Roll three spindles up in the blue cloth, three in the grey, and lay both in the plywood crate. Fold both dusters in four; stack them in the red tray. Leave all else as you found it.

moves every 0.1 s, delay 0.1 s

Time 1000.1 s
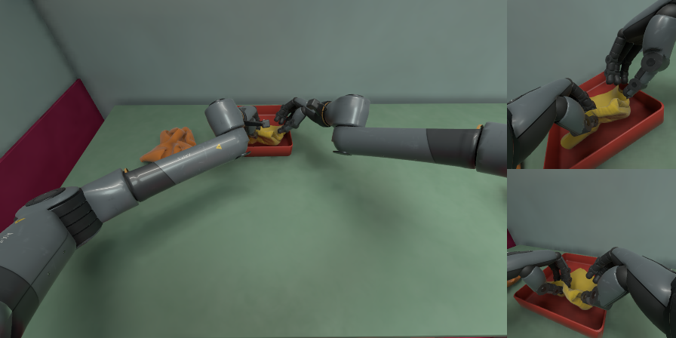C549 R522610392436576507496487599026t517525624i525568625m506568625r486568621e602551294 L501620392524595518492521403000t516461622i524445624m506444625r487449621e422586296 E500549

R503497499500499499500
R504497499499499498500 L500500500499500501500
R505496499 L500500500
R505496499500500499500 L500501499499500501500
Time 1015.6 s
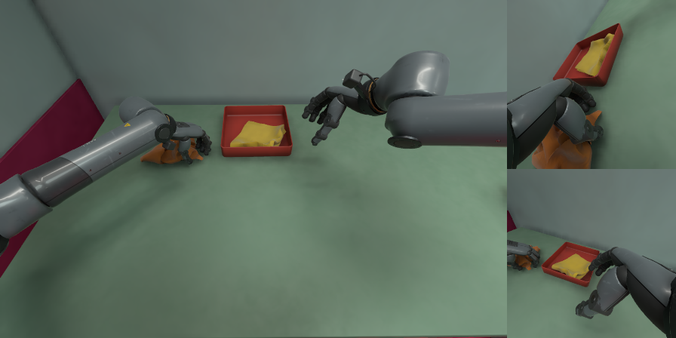C549 R535585357453588500500500600070t517503624i527590625m506590625r484590621e614517267 L456629377500600500433500426040t517481623i526425624m506425624r485425621e395579282 E500549

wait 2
Lt500498500i500502500m500502500r500503500
Lt500495500i500504500m500505500r500506500
L500501500
Li500504500m500505500r501506500
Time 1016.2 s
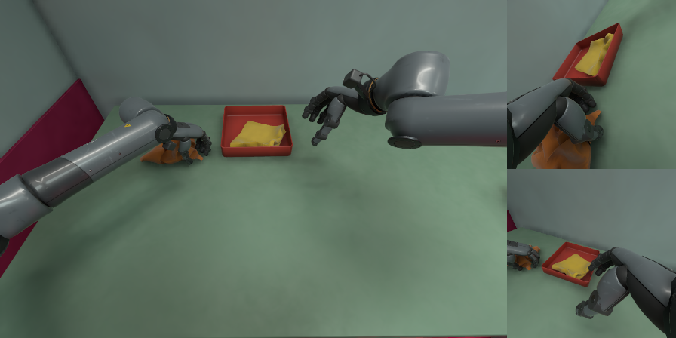C549 R535585357453588500500500600070t517503624i527590625m506590625r484590621e614517267 L456629377500600500433500426037t517480623i526427624m506427624r485428621e395579282 E500549

Lt500496500i500504500m500505500r501506500
R500500500 L500502500t500496500m500505500r501506500
Lt500495500i500504500m500505500r501506500
Lt500495500m500505500r501506500
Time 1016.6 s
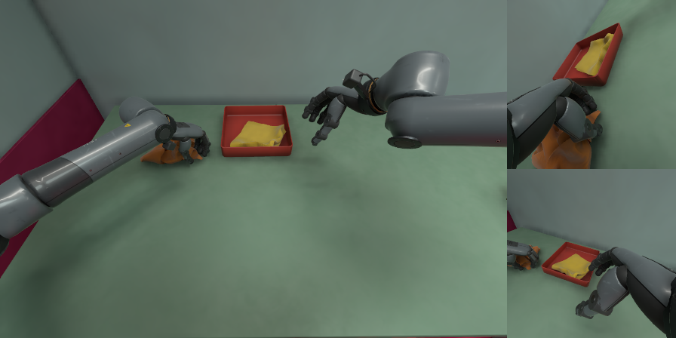C549 R535585357453588500500500600070t517503624i527590625m506590625r484590621e614517267 L456629377500600500433500426028t517477624i525432624m506433624r486435621e395579282 E500549

Lt500494500i500504500m500505500r501506500
Lt500494500i500504500m500505500r501506500
Lt500494499m500505500r501506499
L501501500t500493499i500504500m500505500r501506499
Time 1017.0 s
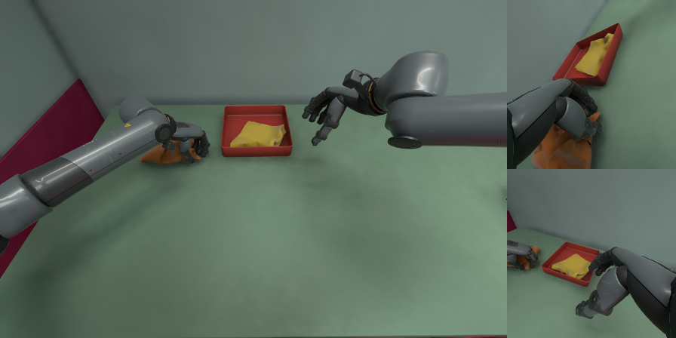C549 R535585357453588500500500600070t517503624i527590625m506590625r484590621e614517267 L456629377500600500433500426019t517473624i525436624m506440625r487442622e395579282 E500549

Lt500493500m500505500r501506500
L500501501i500504500m500505500
Lt500495500i500504500m500505500r500504500
L500502500t500493500i500504501m500505500
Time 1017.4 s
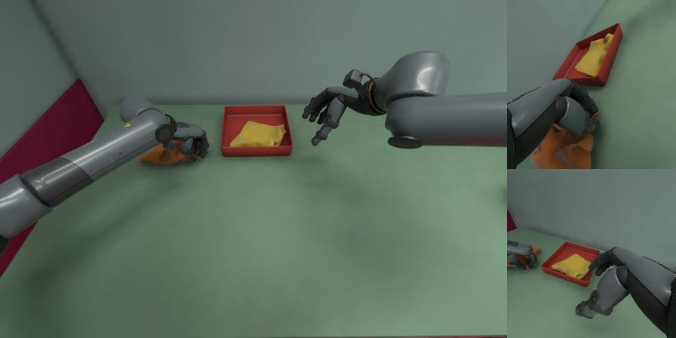C549 R535585357453588500500500600070t517503624i527590625m506590625r484590621e614517267 L456629377500600500433500426008t517467624i525440624m506446625r487450621e395579282 E500549

Lt500493499i500504500m500506499
Lt500493500i499506500m500504500r500501500
Lt501492499i499506499
L500502500t501494499i499506499m500502499
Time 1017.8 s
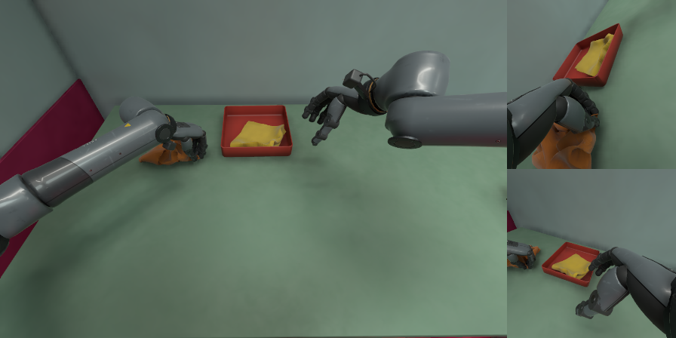C549 R535585357453588500500500600070t517503624i527590625m506590625r484590621e614517267 L456629377500600500433500426000t516463625i524445625m506450626r487452621e395579282 E500549

Lt501491498i500503499m500504498
L500502500t502484495i499506497m500506497
Lt502478492i499510496m500508496
L500501500t503476491i499511496m500509496
hold
hold
L499502500i499511495
hold
Lt503475491
hold
Lt503476491
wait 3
L500501500
hold
L500502500
hold
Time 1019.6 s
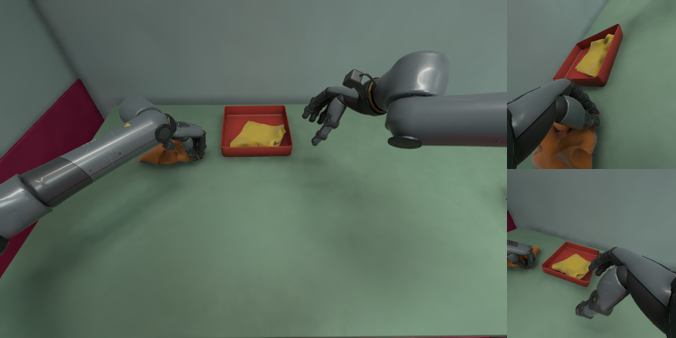C549 R535585357453588500500500600070t517503624i527590625m506590625r484590621e614517267 L456629377500600500433500426000t516462625i524448625m506450626r487452621e395579282 E500549

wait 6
L500496500
L500492500
L499488500
L499487499
L499484498
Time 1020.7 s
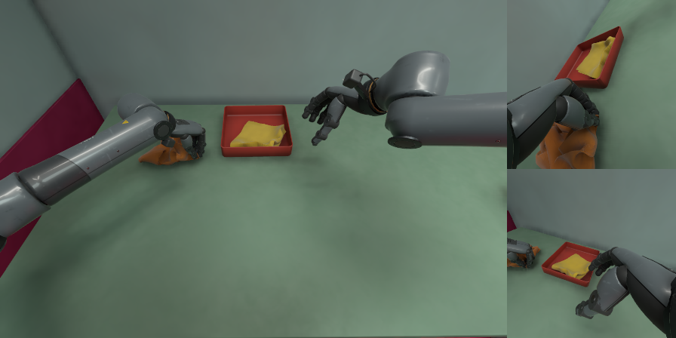C549 R535585357453588500500500600070t517503624i527590625m506590625r484590621e614517267 L456626377500600500433500426000t517462625i524448625m506450626r487452621e394578282 E500549

L500481497
L500479496
L499480496499500501500
L499487498
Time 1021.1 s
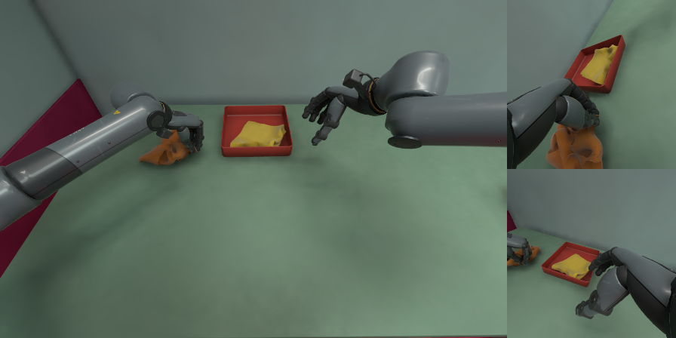C549 R535585357453588500500500600070t517503624i527590625m506590625r484590621e614517267 L456618375500600500433500426000t517462625i524448625m506450626r487452621e393575282 E500549

L500495499
hold
hold
L500497500
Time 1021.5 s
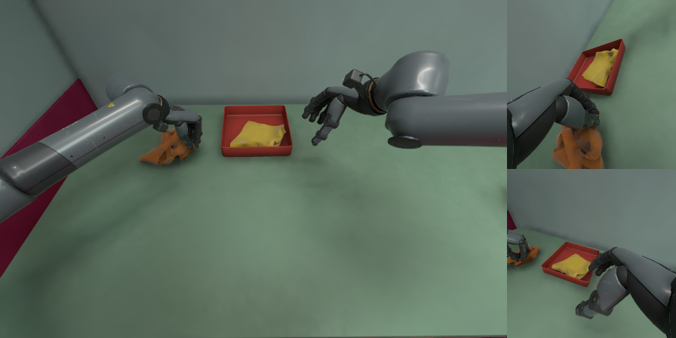C549 R535585357453588500500500600070t517503624i527590625m506590625r484590621e614517267 L456615375499600499433499426000t517462625i524448625m506450626r487452621e392573282 E500549

L499492499501500499500
L497484499501499499500
L495479499501498499500
L494473498502498499500
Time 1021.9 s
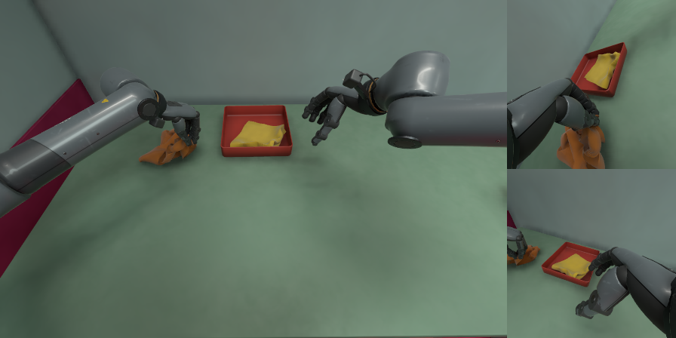C549 R535585357453588500500500600070t517503624i527590625m506590625r484590621e614517267 L455610375500600501433501425000t517462625i524448625m506449626r487452621e391572281 E500549

L494470497502498498500
L494468498502498498500
L495468497502498498500
L496468495503497498500
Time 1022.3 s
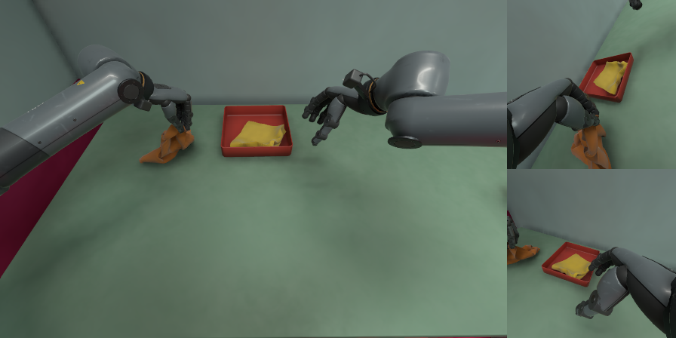C549 R535585357453588500500500600070t517503624i527590625m506590625r484590621e614517267 L453597374503600504436505423000t517462625i524448625m506450626r487452621e388568280 E500549

L497469494503497497500
L498469493504497497500e491487491
L499468492504496497500
L500468491504496497500
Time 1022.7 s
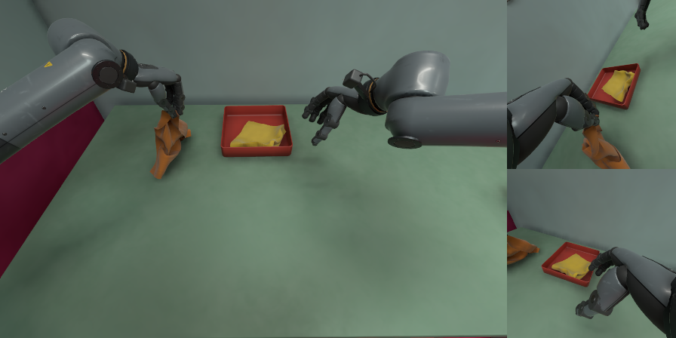C549 R535585357453588500500500600070t517503624i527590625m506590625r484590621e614517267 L452583371507599510440512421000t517461625i524447625m506449626r487452621e385563276 E500549

L500469491504496497500
L500470491505496497500
L500470491505495497500
L502470490505495496500
